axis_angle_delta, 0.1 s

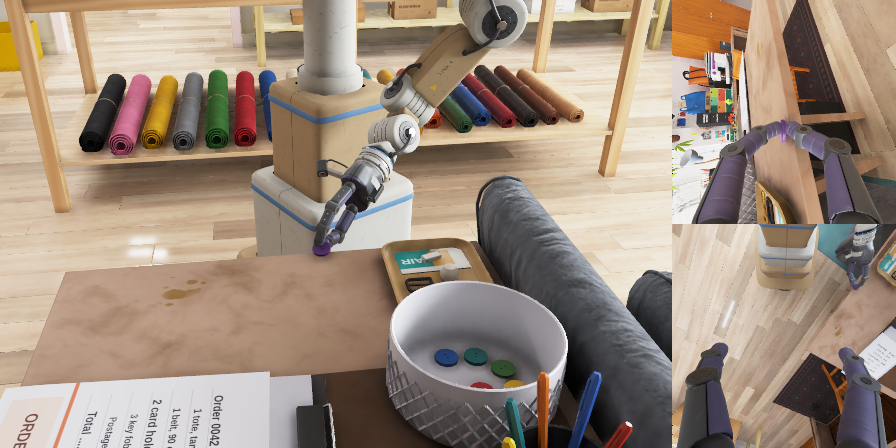R 347 2 438, 0 0 -100, 0 100 0, 126, tips 0 -74 146, 0 74 147. L 236 306 14, 85 31 -42, -33 -32 -89, 1, tips 0 9 146, 0 -9 146. Camera 727 1023 538, -51 -70 -49, -81 59 0

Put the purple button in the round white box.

right position: 0.0 0.0 0.0; rotation: 0.28 -0.89 -0.36 0.1
left position: 0.0 0.4 1.6; rotation: 0.81 -0.59 -0.02 0.1; gripper: 0.0; thumb: 0.0 -0.3 -0.2; index: 0.0 0.4 -0.2
